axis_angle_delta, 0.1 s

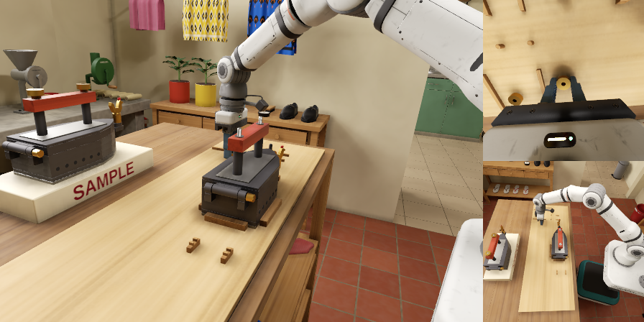R 726 -137 847, 0 0 -100, -26 97 0, 27. Camera 175 529 1139, 57 -75 -34, -78 -62 5

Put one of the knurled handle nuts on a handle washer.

position: -0.3 0.2 1.4; rotation: 0.00 0.03 1.00 0.5; gripper: 2.3
